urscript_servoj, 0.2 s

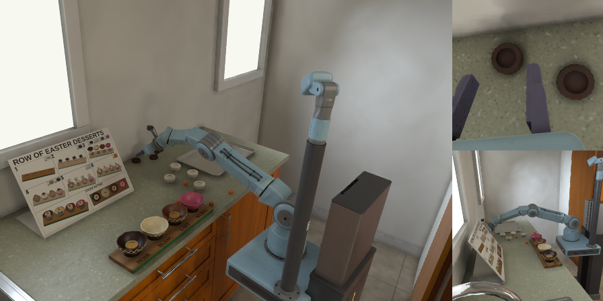R joints -8 65 -26 50 62 32 115, 901 6 63, 77 15 -62, 20 -98 1, 53. Torso joints 511. Base. Camera -422 1034 884, 56 -71 -43, -76 -64 7
servoj([-0.1348, 1.1384, -0.4615, 0.8653, 1.0770, 0.5630, 2.0013])
rq_move(67)
set_torso([0.511])
set_base([0.000, 0.000, 0.0000])

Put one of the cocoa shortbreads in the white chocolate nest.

servoj([-0.1304, 1.2051, -0.4968, 0.7510, 1.0520, 0.5870, 2.0756])
